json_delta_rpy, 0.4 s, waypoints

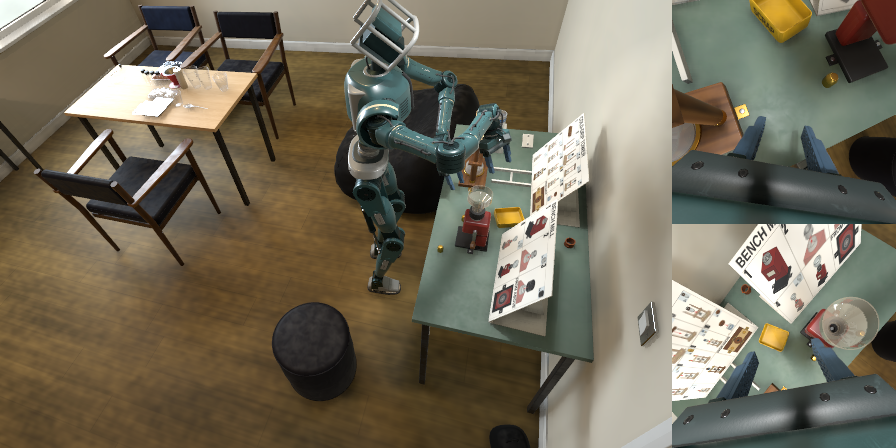R 483 -233 1084, 29 -27 -92, -77 -63 -6, 74. L 362 -69 818, 36 -38 -85, -72 -70 0, 50. Base. Camera 149 -1460 2224, -17 63 -76, 99 11 -13

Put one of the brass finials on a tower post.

{"right": {"position": {"x": 9.4, "y": -149.2, "z": -52.6}, "rotation": {"roll": -5.9, "pitch": -1.6, "yaw": 25.4}}, "left": {"position": {"x": 22.5, "y": -133.4, "z": -18.6}, "rotation": {"roll": -0.7, "pitch": -0.8, "yaw": -21.4}}}
